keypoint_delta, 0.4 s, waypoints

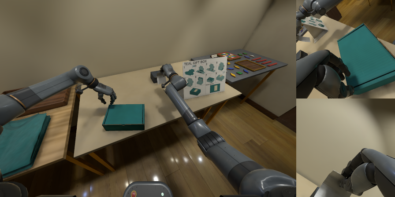R 107 392 685, -23 62 76, -19 -79 58, 0, tips 17 39 123, 24 51 124, 6 51 124, -13 47 121. L -258 465 434, -14 99 -2, -97 -14 -20, 22, tips 17 -28 124, 25 -66 124, 6 -66 124, -14 -66 121. Base. Head 0 45. Camera 1380, 0 71 71, 100 0 0

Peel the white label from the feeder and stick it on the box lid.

R500502502500500500500500500t504518493i499489495m500495498r500500500 L500501502495500499504501500t500500500i500500500m500500500r500500500 B501500500
